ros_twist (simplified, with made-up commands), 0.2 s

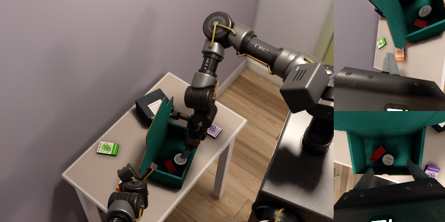R 443 -139 112, 26 11 -96, 28 -96 -3, 92. L 549 81 185, 44 -58 -69, -70 26 -67, 0. Base. Camera 125 661 1558, 25 -51 -82, -90 -43 -1

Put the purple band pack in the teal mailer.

right_twist: {linear: {x: -0.068, y: -0.098, z: 0.033}, angular: {x: 0.26, y: -0.15, z: -0.65}}
right_gripper: {position: 0.100}
left_twist: {linear: {x: 0.000, y: 0.000, z: 0.000}, angular: {x: 0.00, y: 0.00, z: 0.00}}
left_gripper: {position: 0.000}
cmd_vel: {linear: {x: 0.000, y: 0.000}, angular: {z: 0.00}}
